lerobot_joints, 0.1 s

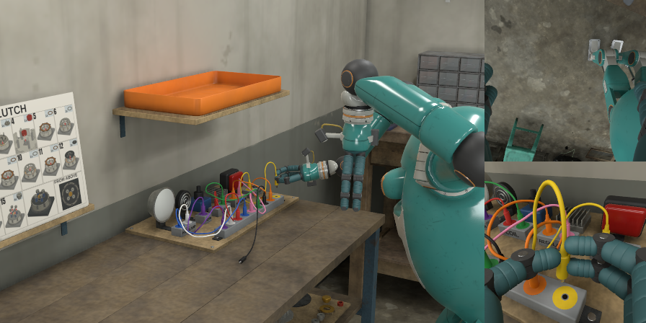R joints 77 95 -106 109 -61 -45 -114, 564 -420 102, 97 16 -18, 17 -99 1, 3, tips 0 -12 130, 12 8 130, -12 8 132. L joints 114 126 -59 134 -50 107 -48, 233 371 325, 0 0 -100, 0 -100 0, 126, tips 0 75 145, 12 -74 147, -12 -74 147. Torso joints 443. Base. Camera 117 1714 752, 24 -93 -26, -97 -25 0
{"right_j1.pos": 76.9, "right_j2.pos": 94.6, "right_j3.pos": -106.0, "right_j4.pos": 109.4, "right_j5.pos": -61.3, "right_j6.pos": -44.7, "right_j7.pos": -113.7, "right_grip.pos": 2, "right_thumb_x.pos": 0.0, "right_thumb_y.pos": -12.1, "right_thumb_z.pos": 130.2, "right_index_x.pos": 11.5, "right_index_y.pos": 7.6, "right_index_z.pos": 129.6, "right_middle_x.pos": -11.5, "right_middle_y.pos": 7.9, "right_middle_z.pos": 131.9, "left_j1.pos": 113.6, "left_j2.pos": 125.8, "left_j3.pos": -59.0, "left_j4.pos": 133.9, "left_j5.pos": -49.8, "left_j6.pos": 107.1, "left_j7.pos": -48.3, "left_grip.pos": 100, "left_thumb_x.pos": 0.0, "left_thumb_y.pos": 75.1, "left_thumb_z.pos": 145.4, "left_index_x.pos": 11.5, "left_index_y.pos": -74.0, "left_index_z.pos": 146.6, "left_middle_x.pos": -11.5, "left_middle_y.pos": -74.0, "left_middle_z.pos": 146.6, "t1.pos": 443.4, "forward.pos": 0.0, "left.pos": 0.0, "turn_left.pos": 0.0}

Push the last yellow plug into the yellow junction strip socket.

{"right_j1.pos": 75.4, "right_j2.pos": 93.0, "right_j3.pos": -106.3, "right_j4.pos": 108.2, "right_j5.pos": -62.8, "right_j6.pos": -48.3, "right_j7.pos": -115.4, "right_grip.pos": 0, "right_thumb_x.pos": 0.0, "right_thumb_y.pos": 5.0, "right_thumb_z.pos": 118.2, "right_index_x.pos": 11.5, "right_index_y.pos": -3.4, "right_index_z.pos": 122.6, "right_middle_x.pos": -11.5, "right_middle_y.pos": -8.1, "right_middle_z.pos": 121.9, "left_j1.pos": 113.6, "left_j2.pos": 125.7, "left_j3.pos": -59.0, "left_j4.pos": 133.9, "left_j5.pos": -49.9, "left_j6.pos": 107.1, "left_j7.pos": -48.3, "left_grip.pos": 100, "left_thumb_x.pos": 0.0, "left_thumb_y.pos": 75.1, "left_thumb_z.pos": 145.4, "left_index_x.pos": 11.5, "left_index_y.pos": -74.0, "left_index_z.pos": 146.6, "left_middle_x.pos": -11.5, "left_middle_y.pos": -74.0, "left_middle_z.pos": 146.6, "t1.pos": 443.4, "forward.pos": 0.0, "left.pos": 0.2, "turn_left.pos": 0.0}
